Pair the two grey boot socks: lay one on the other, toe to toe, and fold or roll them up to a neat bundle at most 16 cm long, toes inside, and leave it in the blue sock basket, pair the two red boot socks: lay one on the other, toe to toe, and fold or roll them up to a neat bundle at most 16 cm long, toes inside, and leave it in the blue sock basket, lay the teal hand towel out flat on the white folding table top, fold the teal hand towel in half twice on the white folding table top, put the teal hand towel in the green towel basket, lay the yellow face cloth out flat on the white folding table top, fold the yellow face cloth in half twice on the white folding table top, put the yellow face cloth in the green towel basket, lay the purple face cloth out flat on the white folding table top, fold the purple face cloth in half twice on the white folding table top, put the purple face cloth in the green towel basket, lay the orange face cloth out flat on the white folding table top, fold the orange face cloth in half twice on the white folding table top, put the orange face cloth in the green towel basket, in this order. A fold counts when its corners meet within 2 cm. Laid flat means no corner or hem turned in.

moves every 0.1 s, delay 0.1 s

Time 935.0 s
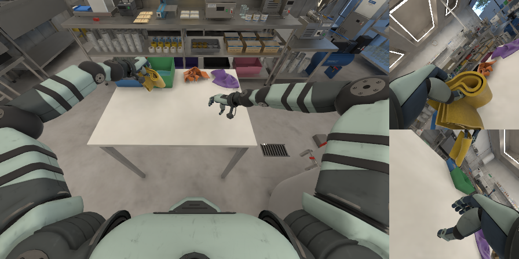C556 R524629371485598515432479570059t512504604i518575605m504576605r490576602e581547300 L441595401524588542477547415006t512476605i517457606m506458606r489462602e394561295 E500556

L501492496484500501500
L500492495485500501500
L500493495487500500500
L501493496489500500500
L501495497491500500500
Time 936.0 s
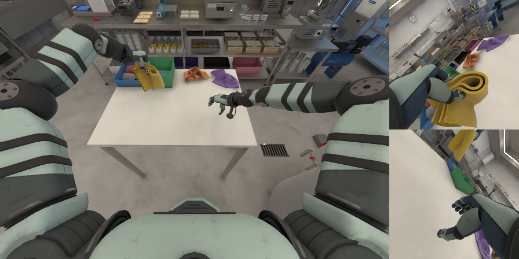C556 R524629371485598515432479570059t512504604i518575605m504576605r490576602e581547299 L441590398524596510477516404006t512477605i517458605m506458605r489462602e408549302 E500556

hold
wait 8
B501500500
B506500500
B513501500
L500501500 B521502500
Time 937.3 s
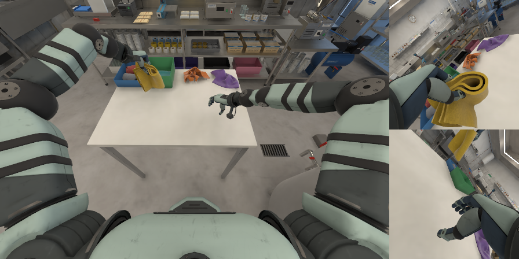C556 R524629372485598515432479570059t512504604i518575605m504576605r490576602e581547300 L441590398524596511477516404006t512477605i517458605m506458605r489462602e409549303 E500556

B529502500
B536502500
B541503500
B545504500
B548504501
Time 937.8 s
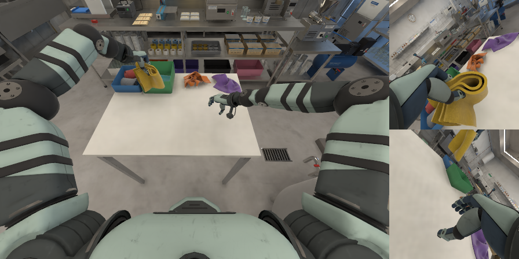C556 R524629372485598515432479570059t512504604i518575605m504576605r490576602e581547300 L441590398524597510477516404006t512477605i517458605m506458605r489462602e409550302 E500556

B552504501
B552503500
B551503500
B549503500
B547504500
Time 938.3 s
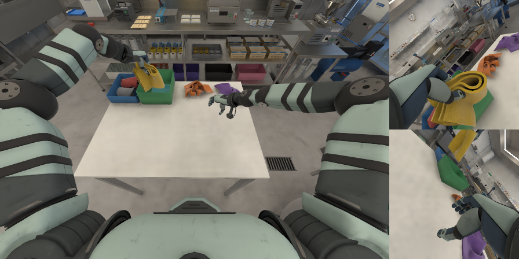C556 R524629371485598515432479570059t512504604i518575605m504576605r490576602e581547299 L441591398524597510477516404006t512477605i517458605m506458605r489462602e409549301 E500556

B542503500
B537503501
B531502501
B524502500
B516501500
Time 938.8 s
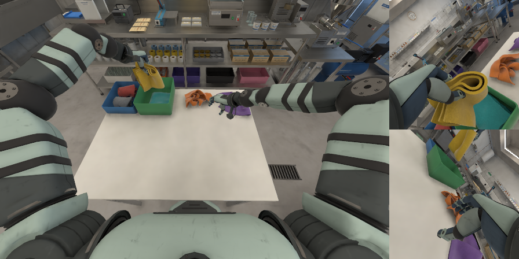C556 R524629371485598515432479570059t512504604i518575605m504576605r490576602e581546298 L441590397524597510477516404006t512477605i517458605m506458605r489462602e408549301 E500556

B507501500
hold
hold
hold
hold
